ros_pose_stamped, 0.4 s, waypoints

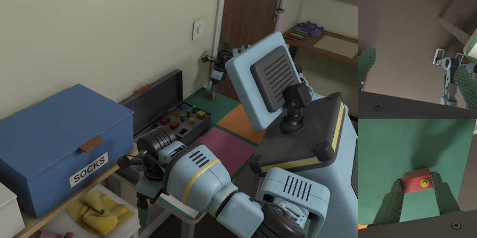R 581 -450 61, 15 2 -99, 14 -99 0, 39. L 404 450 232, 0 0 -100, 0 -100 0, 110. Base. Camera 112 1002 966, 33 -74 -59, -90 -44 6
right_pose: {position: {x: 0.5807, y: -0.4498, z: 0.0607}, orientation: {x: -0.995, y: -0.070, z: -0.076, w: 0.007}}
right_gripper: {position: 0.0392}
left_pose: {position: {x: 0.4043, y: 0.4496, z: 0.2318}, orientation: {x: 1.000, y: 0.000, z: 0.000, w: 0.000}}
left_gripper: {position: 0.1100}
base: {forward: 0.0000, left: 0.0000, turn_left: 0.000}

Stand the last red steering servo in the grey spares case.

right_pose: {position: {x: 0.5811, y: -0.4453, z: 0.1282}, orientation: {x: -0.995, y: -0.068, z: -0.077, w: 0.007}}
right_gripper: {position: 0.0333}
base: {forward: 0.0000, left: -0.0001, turn_left: 0.000}
